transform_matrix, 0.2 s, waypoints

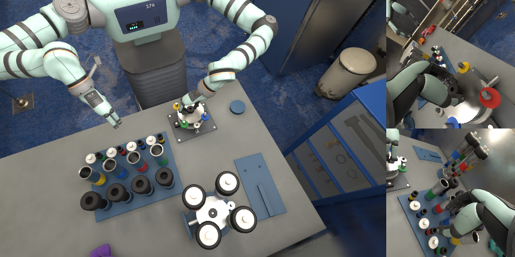R 500 -201 1002, -1 0 -100, 94 34 -1, 36, tips 13 15 105, 20 64 106, 5 63 106. L 497 50 897, -1 -3 -100, -2 100 -3, 24, tips 15 -19 105, 20 -55 105, 5 -57 105. Base. Camera 878 -62 1578, -40 13 -91, 35 94 -2
right matrix: -0.338 0.941 -0.007 0.500 0.941 0.338 0.002 -0.201 0.004 -0.006 -1.000 1.002; gripper: 0.036; thumb: 0.013 0.015 0.105; index: 0.020 0.064 0.106; middle: 0.005 0.063 0.106
left matrix: -1.000 -0.021 -0.012 0.497 -0.021 0.999 -0.034 0.050 0.013 -0.033 -0.999 0.897; gripper: 0.024; thumb: 0.015 -0.019 0.105; index: 0.020 -0.055 0.105; middle: 0.005 -0.057 0.105
base: 0.000 0.000 0.000

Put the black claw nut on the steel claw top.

right matrix: -0.331 0.944 0.002 0.500 0.944 0.331 0.003 -0.201 0.003 0.003 -1.000 1.002; thumb: 0.012 0.015 0.105; index: 0.019 0.064 0.106
left matrix: -0.999 -0.030 -0.014 0.497 -0.029 0.999 -0.039 0.049 0.015 -0.039 -0.999 0.896; gripper: 0.038; thumb: 0.013 -0.012 0.104; index: 0.020 -0.064 0.105; middle: 0.005 -0.064 0.105
